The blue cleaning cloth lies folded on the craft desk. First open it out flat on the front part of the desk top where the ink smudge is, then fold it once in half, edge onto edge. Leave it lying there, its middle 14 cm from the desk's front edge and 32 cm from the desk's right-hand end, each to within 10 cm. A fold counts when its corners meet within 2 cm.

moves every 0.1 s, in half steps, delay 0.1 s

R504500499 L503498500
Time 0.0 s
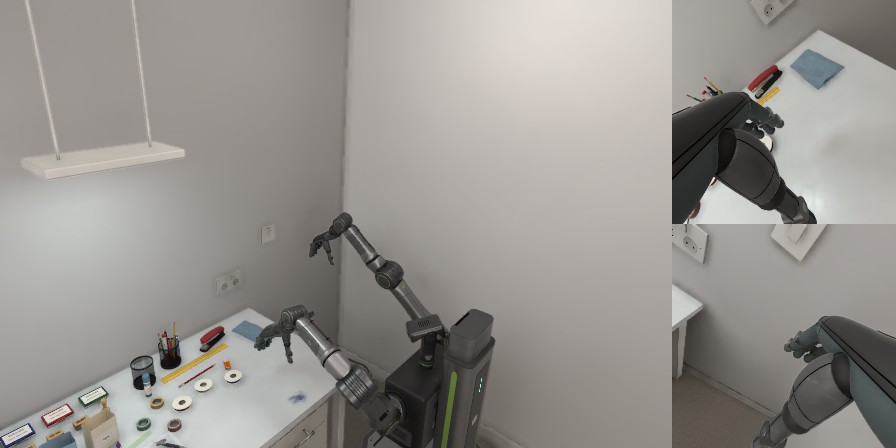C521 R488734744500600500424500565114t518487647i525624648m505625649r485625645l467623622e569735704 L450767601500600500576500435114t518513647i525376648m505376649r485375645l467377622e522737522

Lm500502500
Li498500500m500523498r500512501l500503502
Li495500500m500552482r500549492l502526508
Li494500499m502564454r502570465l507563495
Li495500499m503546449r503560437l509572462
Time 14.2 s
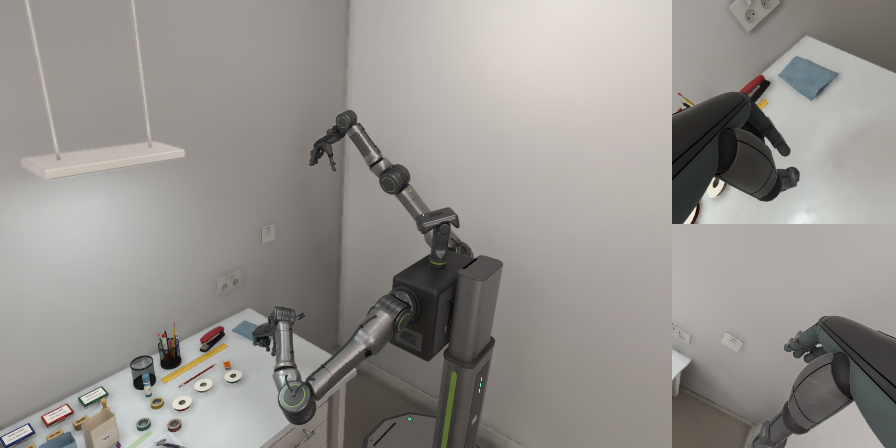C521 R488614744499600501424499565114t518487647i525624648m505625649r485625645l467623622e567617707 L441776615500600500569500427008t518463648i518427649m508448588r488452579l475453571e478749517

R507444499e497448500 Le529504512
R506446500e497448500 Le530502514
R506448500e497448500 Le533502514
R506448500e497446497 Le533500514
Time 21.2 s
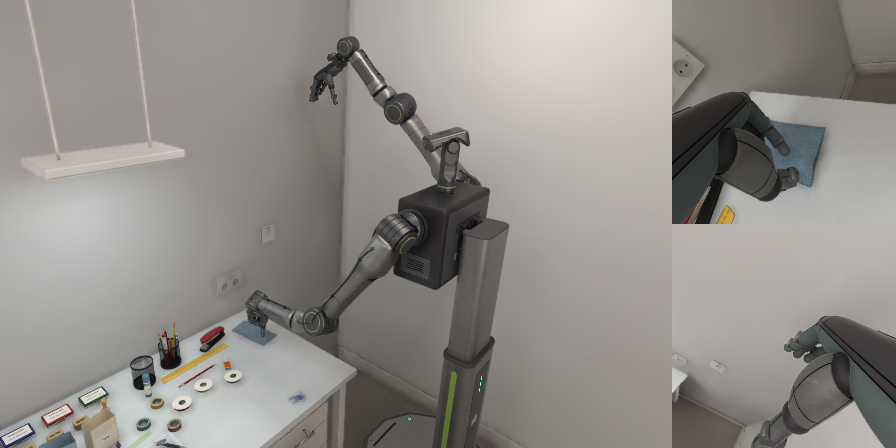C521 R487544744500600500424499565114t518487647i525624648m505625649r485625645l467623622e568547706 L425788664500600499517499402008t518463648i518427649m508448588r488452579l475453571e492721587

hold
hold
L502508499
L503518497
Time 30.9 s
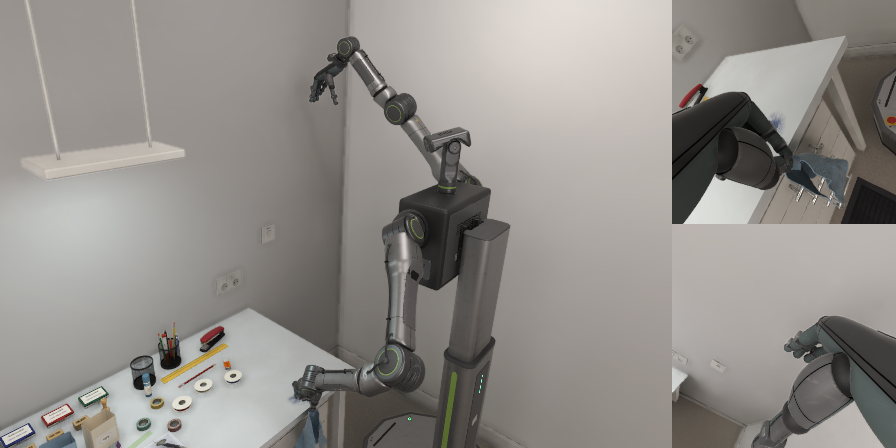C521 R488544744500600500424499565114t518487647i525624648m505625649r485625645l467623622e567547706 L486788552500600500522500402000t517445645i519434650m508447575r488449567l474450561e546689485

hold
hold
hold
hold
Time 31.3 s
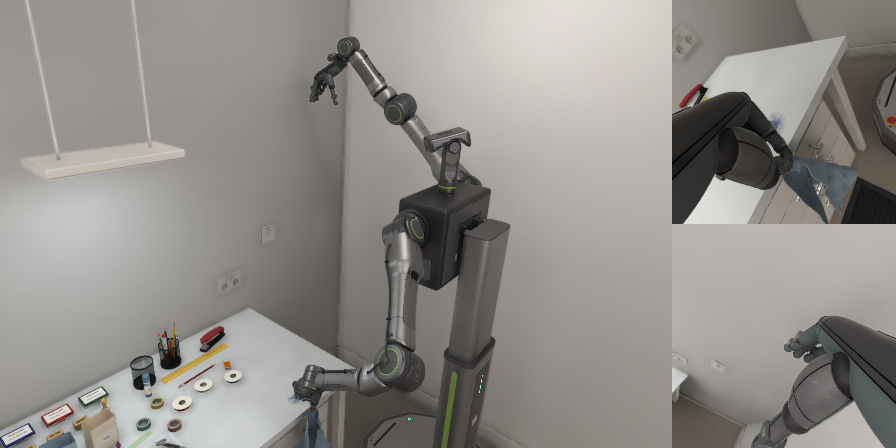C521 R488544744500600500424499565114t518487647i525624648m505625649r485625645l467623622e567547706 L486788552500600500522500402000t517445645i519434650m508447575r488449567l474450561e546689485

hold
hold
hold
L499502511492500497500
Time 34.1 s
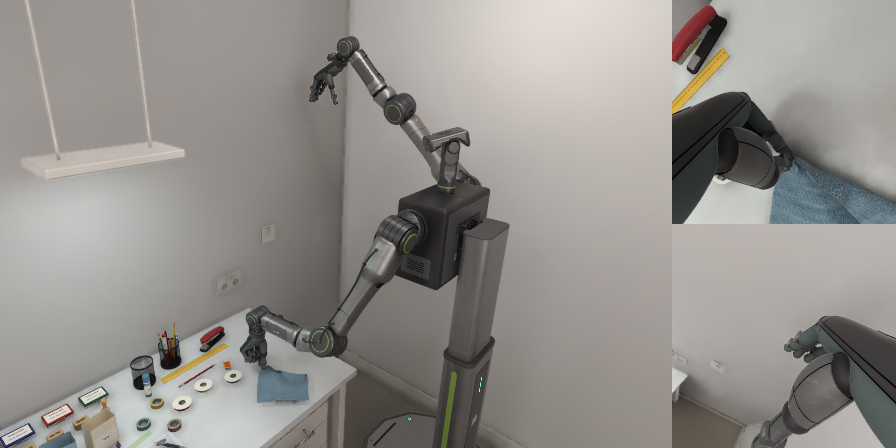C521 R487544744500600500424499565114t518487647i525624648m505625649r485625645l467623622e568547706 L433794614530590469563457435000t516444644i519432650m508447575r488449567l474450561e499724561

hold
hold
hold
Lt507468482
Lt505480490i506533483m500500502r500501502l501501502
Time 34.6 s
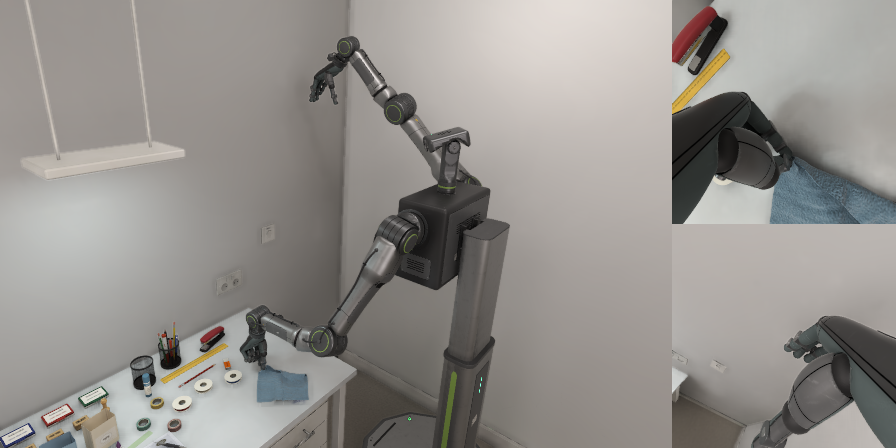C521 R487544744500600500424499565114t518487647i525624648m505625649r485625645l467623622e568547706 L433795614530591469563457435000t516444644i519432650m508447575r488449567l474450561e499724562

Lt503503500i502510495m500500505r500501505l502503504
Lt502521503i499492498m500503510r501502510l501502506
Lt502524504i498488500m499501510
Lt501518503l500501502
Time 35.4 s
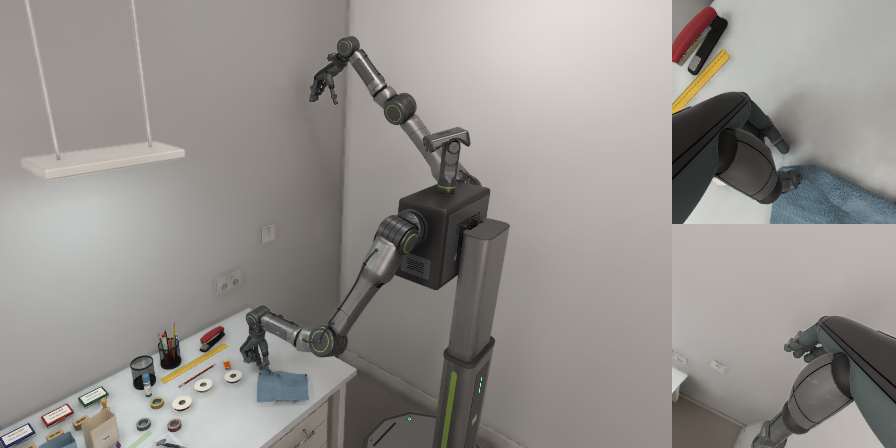C521 R487544744500600500424499565114t518487647i525624648m505625649r485625645l467623622e568547706 L433795614530591469563457435014t518467648i518422649m507448588r489452578l474453569e499724561

L503494500501500502500r500501500
L503486500504500505500l501500501
L502476499508500509500l501501501
L502462499516500515500
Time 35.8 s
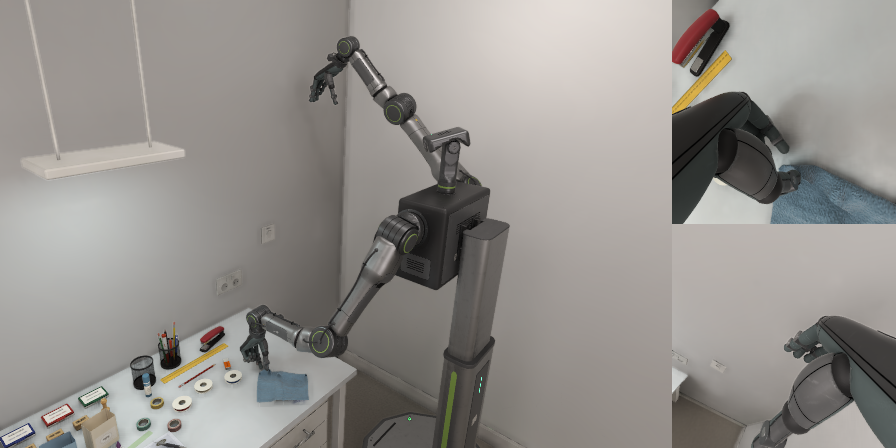C521 R487544744500600500424500565114t518487647i525624648m505625649r485625645l467623622e568547706 L433793614527592471564460434014t518467648i518422649m507448588r489452579l475453570e500724560

L503454497521498522500
L503454497525498523500
L504462499526496525500
L503466500526496525500
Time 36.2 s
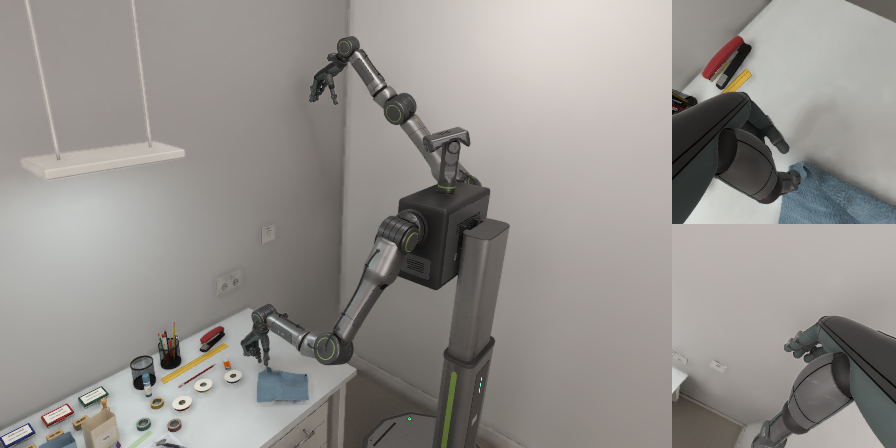C521 R488544744500600500424499565114t518487647i525624648m505625649r485625645l467623622e568547706 L432786615515598484568478430014t518467648i518422649m507448588r489453579l475454571e505724549

L503470500525496526500
L503476500521496522500
L503482500517498517500
Re502498496 L503488500511498509500
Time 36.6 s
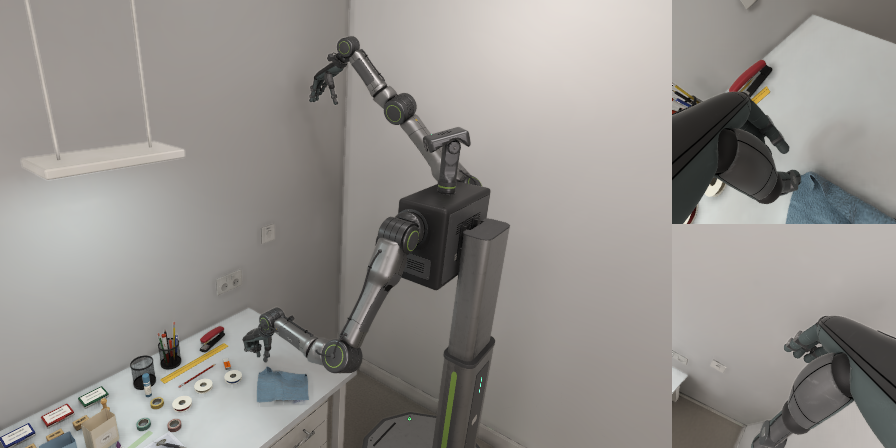C521 R488544744500600500424499565114t518487647i525624648m505625649r485625645l467623622e567547706 L432782615502600498572497430014t518467648i518422649m507448588r489453579l475454571e512725541

hold
hold
hold
hold
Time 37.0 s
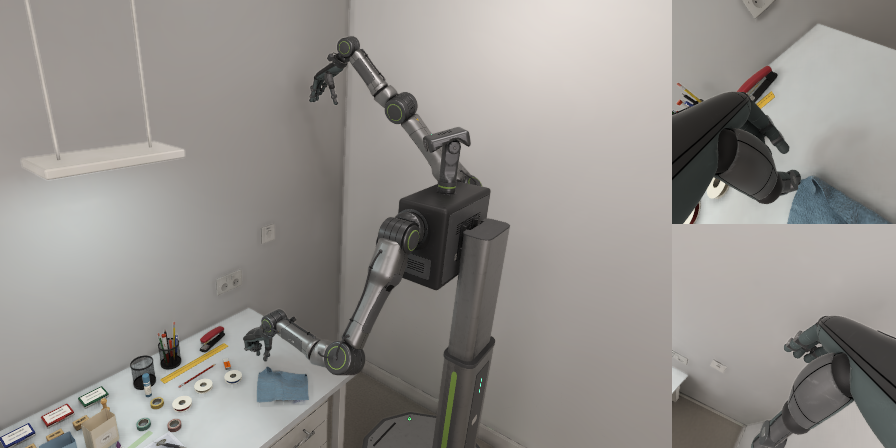C521 R488544744500600500424499565114t518487647i525624648m505625649r485625645l467623622e568546705 L432781615500600500572500431014t518467648i518422649m507448588r489453579l475454571e513724539

L514506488t500496500i500504500
L526516472t500493500i500506500
L542530451t500495500i501506500
L552538440t500496500i501507500
L550548447t500496500
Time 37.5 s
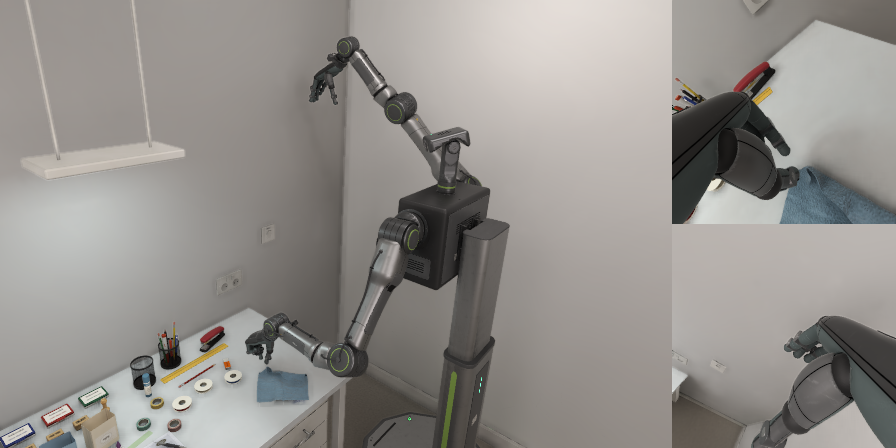C521 R487544744500600500424500565114t518487647i525624648m505625649r485625645l467623622e568546705 L436785610500600500572500431005t518461648i519428650m507448588r489453579l475454571e519724534

L541552465t500496500
L533550490t500493498i501508497m500500499r500499499l500500499
L533540508t500499500i500500499m500500501r499500500l500500501
L542524522l500500501
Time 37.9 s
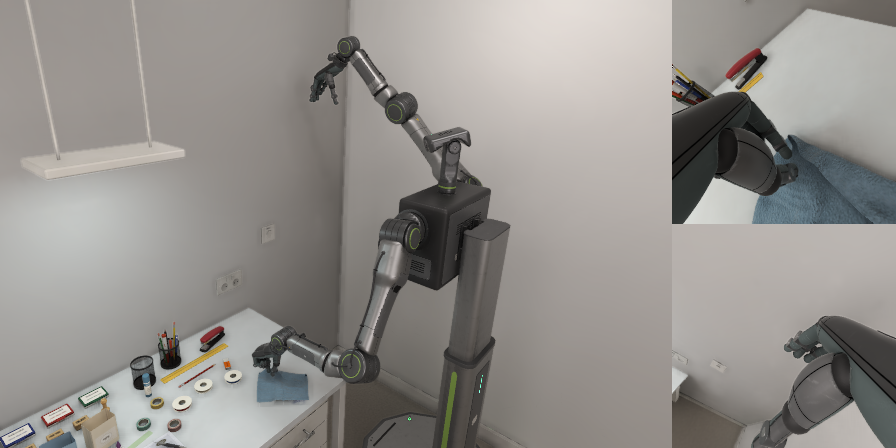C521 R488544744500600501424499565114t518487647i525624648m505625649r485625645l467623622e568547705 L443794604500600500572500431000t518455647i520435648m507448588r489452578l475454570e526727533

L550510525i499496502m500500501
L557500530
L560498530
L558496532
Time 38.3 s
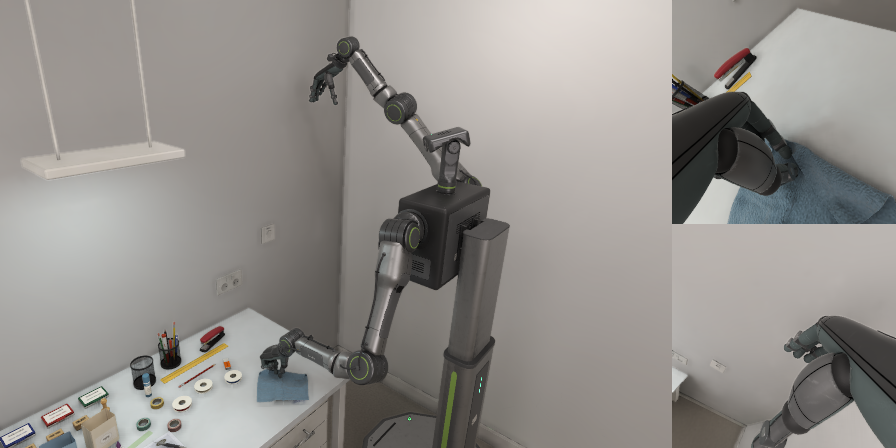C521 R488544744500600500424499565114t518487647i525624648m505625649r485625645l467623622e568547706 L451796609500600500572500431000t518457648i519431650m507448589r488453579l474454571e534730536

L558498532
L557498533
L555498534
L557498533
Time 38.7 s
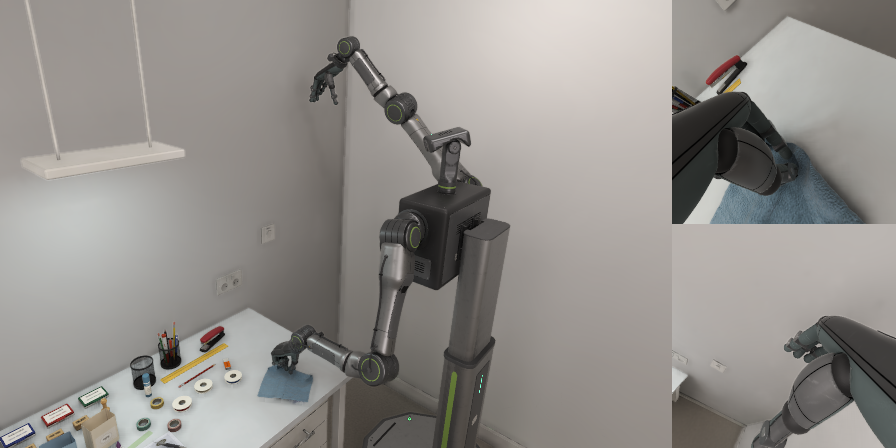C521 R488544744500600500424499565114t518487647i525624648m505625649r485625645l467623622e568547706 L461796614500600500572500431000t518457648i519432650m507448589r488453579l474454571e544733541

L557496533
L553498531
L545498528
L528498518
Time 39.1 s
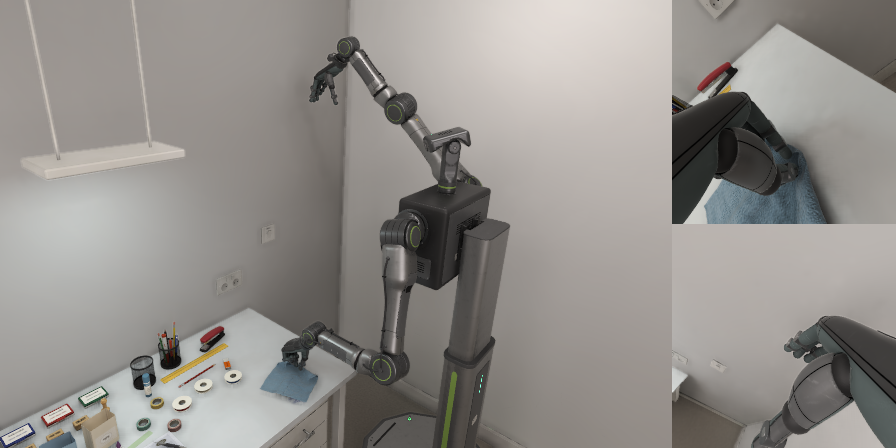C521 R488544744500600500424499565114t518487647i525624648m505625649r485625645l467623622e568547705 L470796620500600500572500431000t518457648i519432650m507448589r488453579l474454571e553736546

hold
hold
hold
hold
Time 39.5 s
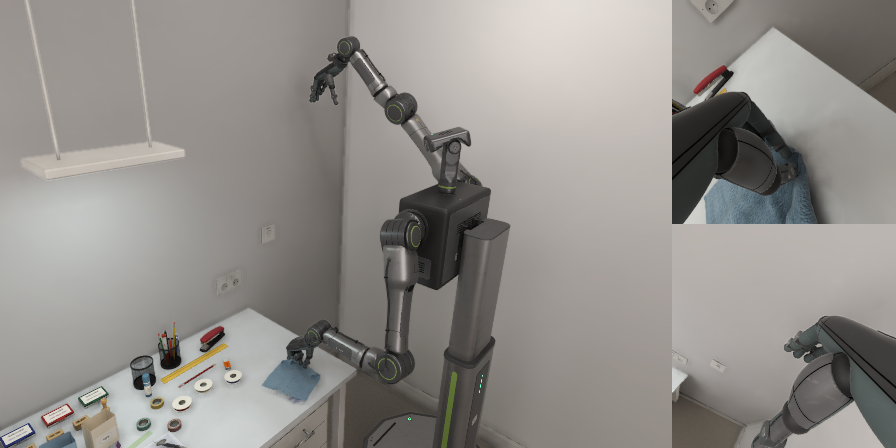C521 R488544744500600500424499565114t518487647i525624648m505625649r485625645l467623622e568547705 L473796622500600500572500431000t518457648i519432650m507448589r488453579l474454571e554736547

hold
L496482498
L486466496t500503500i500496499
L469448492t500507500i499493499
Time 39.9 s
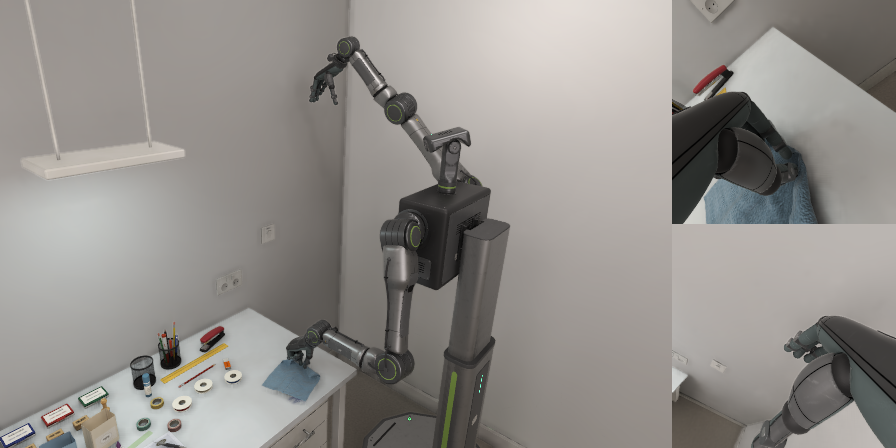C521 R488544744500600500424499565114t518487647i525624648m505625649r485625645l467623622e568547705 L472795622500600500572500431000t518457648i519432650m507448589r488453579l474454571e553736547

L454440489t500509500i499491500
L429448484
L408462481
L394478477
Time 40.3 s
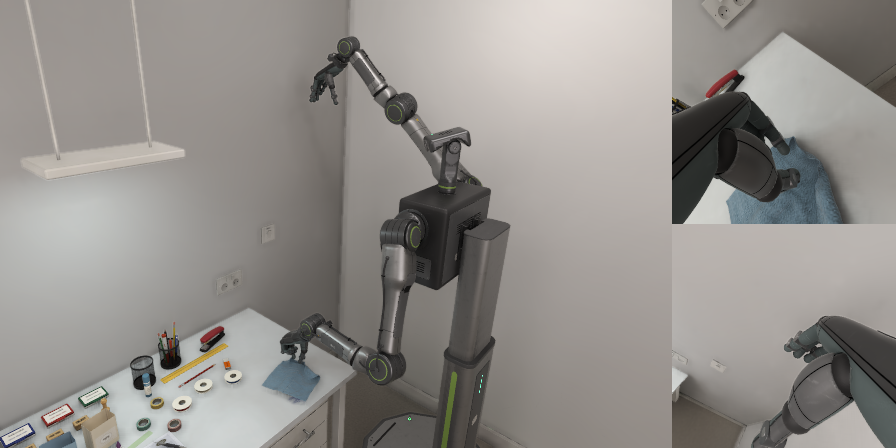C521 R488544744500600500424499565114t518487647i525624648m505625649r485625645l467623622e568547705 L463786620500600500572500430012t518466648i518423649m507448589r488453579l474454571e539733541

L390486476
L394488477
L402488478
L425490483
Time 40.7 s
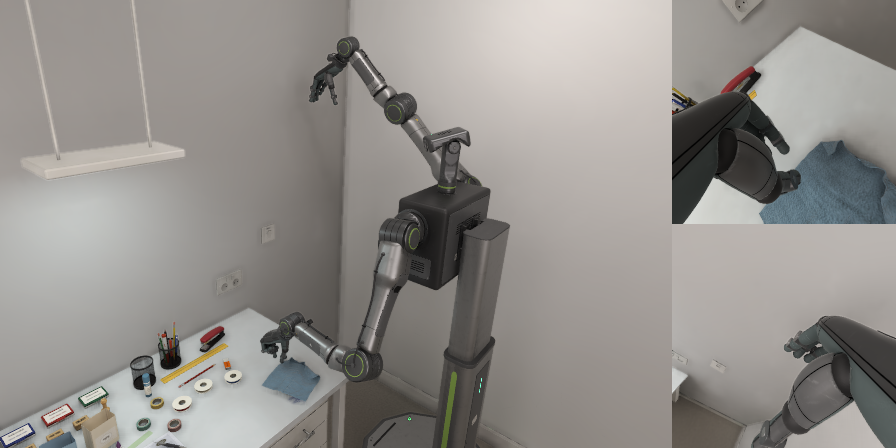C521 R487544744500600501424499565114t518487647i525624648m505625649r485625645l467623622e568547706 L444784615501600500572499430013t518467648i518423649m507448589r488453579l474454571e521727538

L447492487
L474494494
L489496496
hold
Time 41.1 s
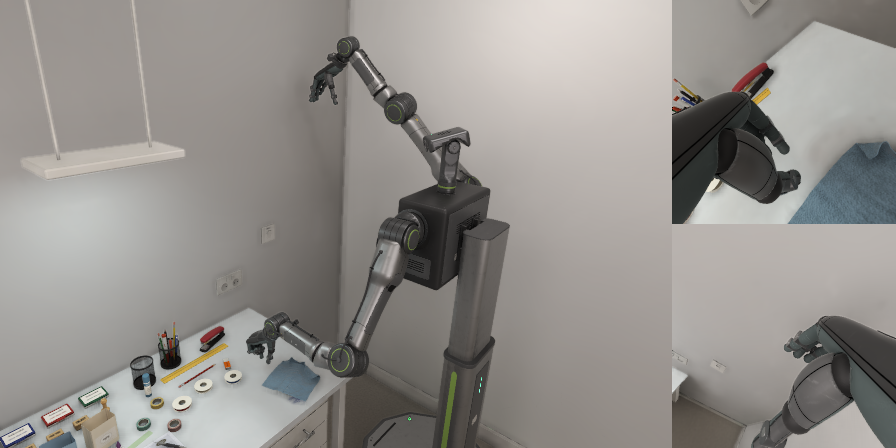C521 R487544744500600500424499565114t518487647i525624648m505625649r485625645l467623622e568547706 L434783613501600500572499430013t518467648i518423649m507448589r488453579l474454571e515725538

hold
hold
L512498498500510500500t500495500i500504500
L522498495500520500500t500494500i501506500
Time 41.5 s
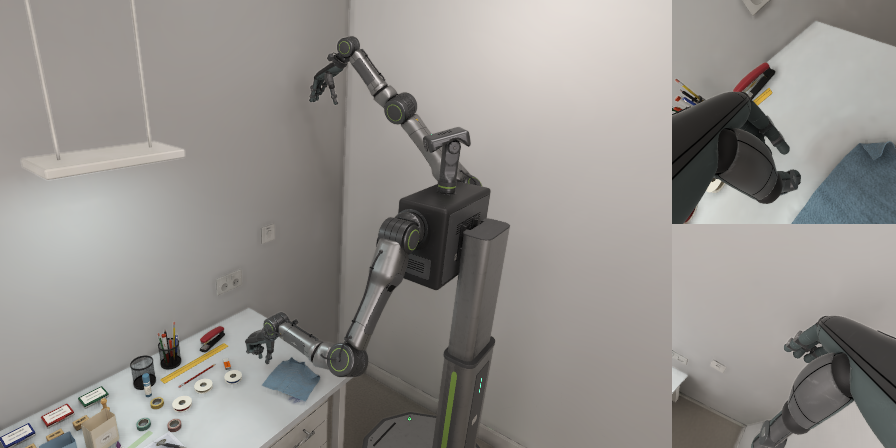C521 R488544744500600500424499565114t518487647i525624648m505625649r485625645l467623622e568547706 L434783613500600500571500430012t518466648i518424650m507448589r488453579l474454571e515725537

L535500491500532500500t500494500i501506500
L542500488501538502500t500495500i501505500
L546500487500542500500t500499500i500502500l500500499
L548500485500544500500t500492498i501509497m500500498r500499498l500500498
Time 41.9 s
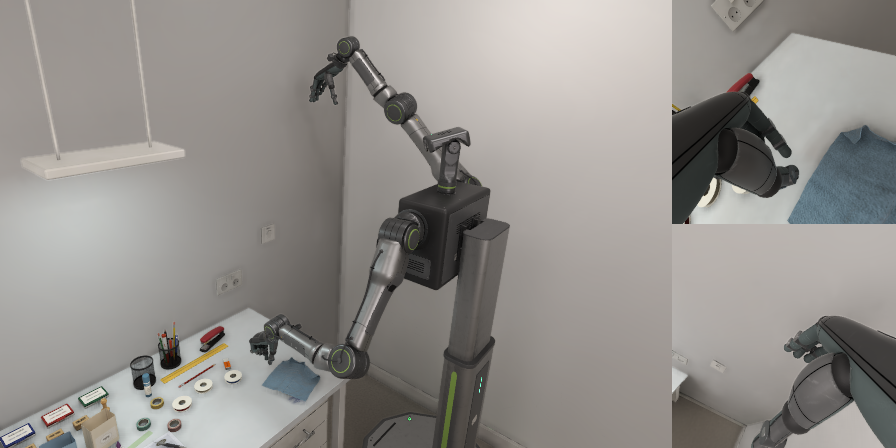C521 R487544744500600500424499565114t518487647i525624648m505625649r485625645l467623622e568547706 L441784611499600500555500416002t518459648i519430650m507448589r488453579l474454571e516723533

L546500487500546500500t500499500i500501500m500500499r501500500l501500500
L548502485502546499500t500497499i500504499l501500500
L546502487502546499500t501493498i501507498m500500498r500500498l501499498
L548502485502544499500t500501500i500498500m500500501r499500500l500500501
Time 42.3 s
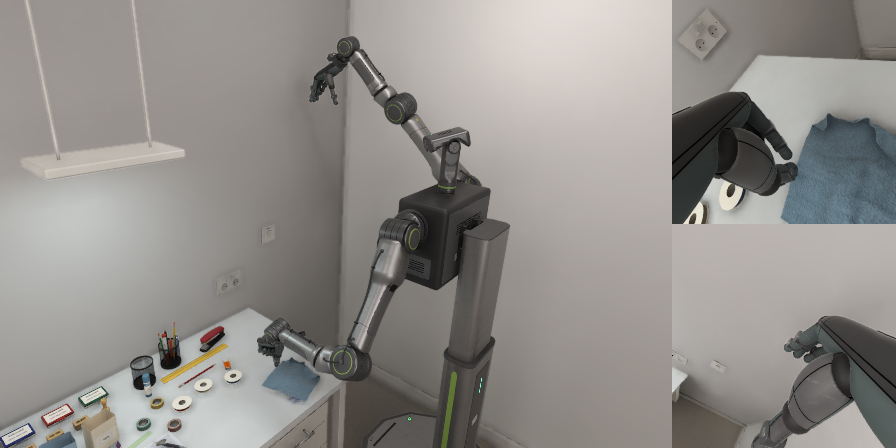C521 R487544744500600500424499565114t518487647i525624648m505625649r485625645l467623622e568547706 L448784609499600500530500405000t519455647i520436648m507448587r489452578l475453570e517721529

L548500485500544500500t499503501i499495501r500500501l500500501
L548500485499544498500
L546500487499546498500
L546502487500546497500
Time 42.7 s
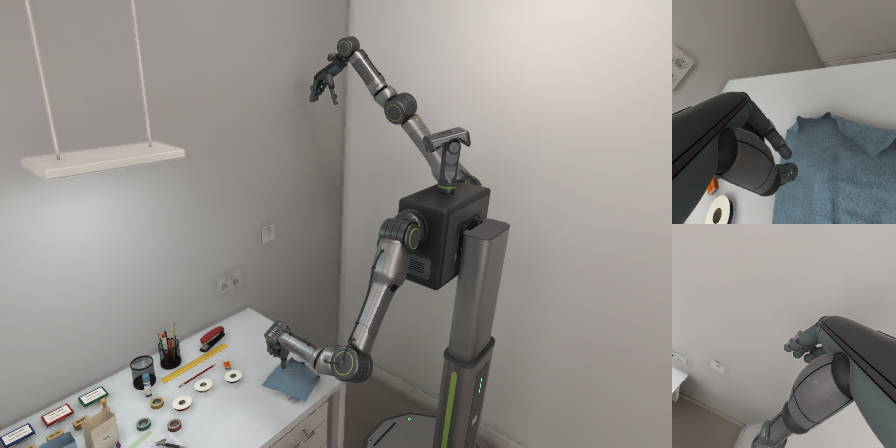C521 R488544744500600500424499565114t518487647i525624648m505625649r485625645l467623622e568547706 L456785606499600500503500400000t518457648i519432649m507448589r489452579l475453571e518720527

L546502487502544499500
L546502487500544500500
L546500487500544500500
L546500487499546498500
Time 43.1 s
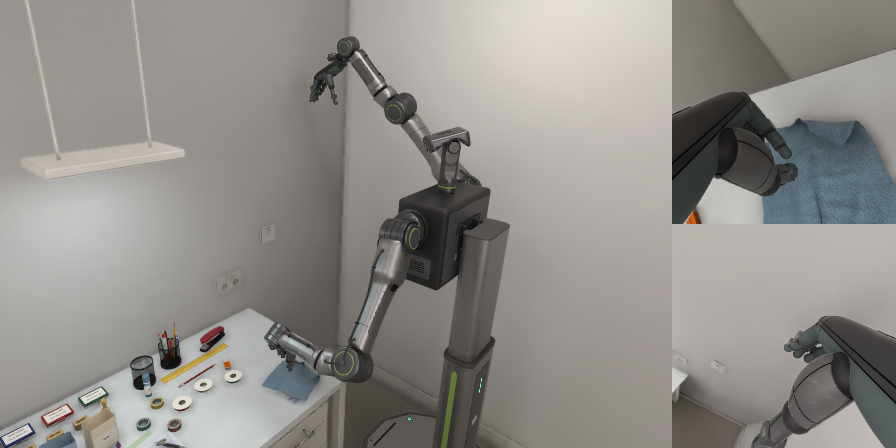C521 R487544744500600500424499565114t518487647i525624648m505625649r485625645l467623622e568547706 L464785604499600500476500403000t518457648i519432649m507448589r489452579l475453571e518720526

L546500487499544498500
L546502487499544498500
L546502487499544498500
L546502487499544498500
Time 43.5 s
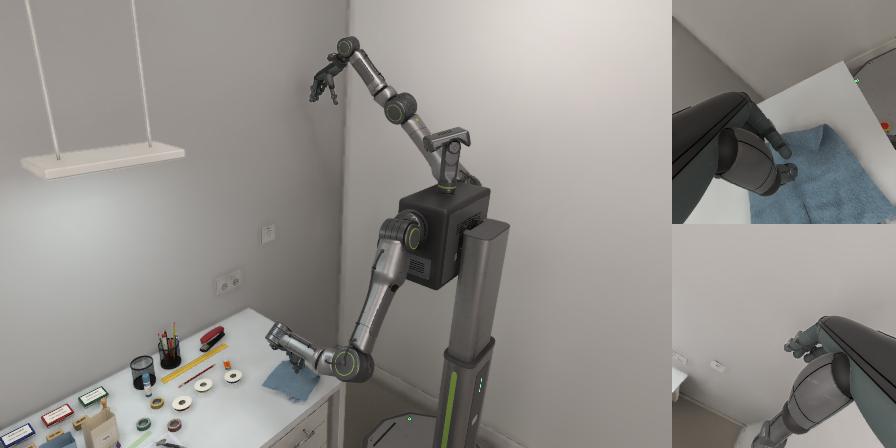C521 R488544744500600500424499565114t518487647i525624648m505625649r485625645l467623622e568547706 L472786602499600500451500413000t518457648i519432649m507448589r489452579l475453571e519721528

L541500489499538498500
L532500491500530500500
L519498494
hold
